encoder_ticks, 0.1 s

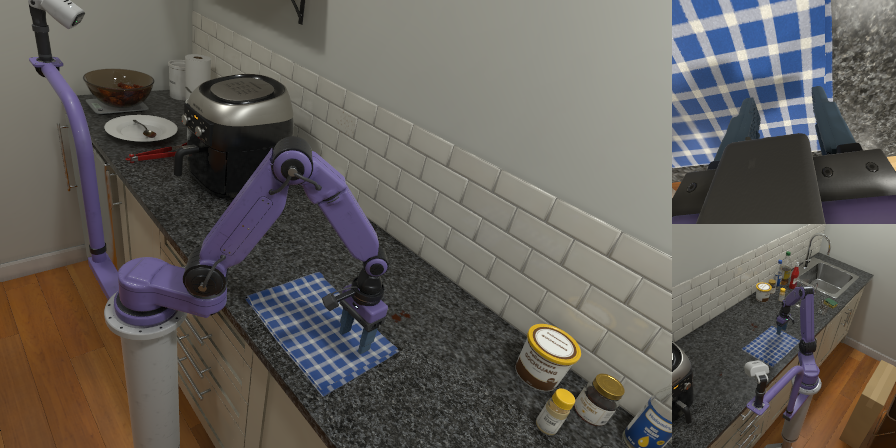R joints 51 -16 23 119 0 38 -35, 352 -289 54, 0 0 -100, -1 -100 0, 55. Camera -245 -765 809, 60 60 -53, 77 -62 16
2624,1870,2315,3400,2051,2479,1652,55

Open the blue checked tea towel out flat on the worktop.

2619,1873,2325,3375,2051,2493,1654,55
